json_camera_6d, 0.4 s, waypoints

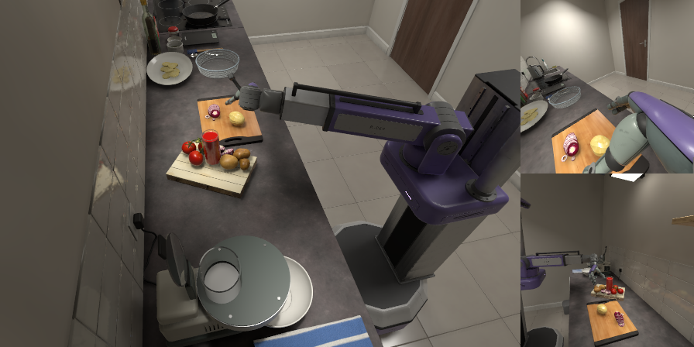R -80 -295 1218, -57 7 82, 66 -55 51, 93, tips 15 -10 122, 24 104 119, 6 105 123, -9 31 78, -19 32 71. Camera 930, 1 -67 -74
{"arm": {"position": [-0.080, -0.295, 1.218], "rotation": [-0.485, -0.832, -0.269, 0.659, -0.550, 0.513], "gripper": 0.093, "thumb": [0.015, -0.010, 0.122], "index": [0.024, 0.104, 0.119], "middle": [0.006, 0.105, 0.123], "ring": [-0.009, 0.031, 0.078], "little": [-0.019, 0.032, 0.071]}}

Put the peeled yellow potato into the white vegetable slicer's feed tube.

{"arm": {"position": [-0.059, -0.286, 1.317], "rotation": [-0.432, -0.871, -0.235, 0.745, -0.492, 0.451], "gripper": 0.093, "thumb": [0.015, -0.010, 0.122], "index": [0.024, 0.104, 0.119], "middle": [0.005, 0.105, 0.123], "ring": [-0.009, 0.031, 0.078], "little": [-0.018, 0.033, 0.071]}}
